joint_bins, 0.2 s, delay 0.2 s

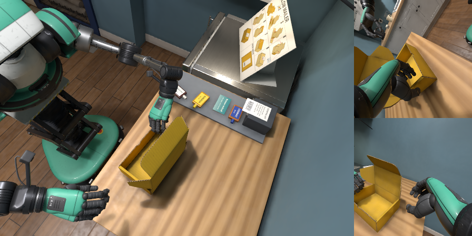R joints 78 70 -45 108 84 -48 36, 602 -222 1071, 28 52 -81, 93 7 37, 28, tips 15 25 124, 21 68 125, 4 68 125, -12 69 122, -28 71 109. L joints 77 25 -36 75 82 -92 -70, 623 107 949, 29 -5 -95, 17 99 0, 36, tips 15 -21 124, 21 -72 126, 4 -73 126, -13 -73 121, -28 -75 109. Torso joints 174. Base. Camera 815 -237 1724, -17 45 -87, 88 46 6

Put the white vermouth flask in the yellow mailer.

128 128 128 128 128 128 128 74 128 128 128 128 128 128 128 128 128 128 128 128 128 128 128 128 140 135 132 130 123 137 126 128 128 128 128 128 128 128 128 128 128 128 128 128 128 128 128 128 128 128
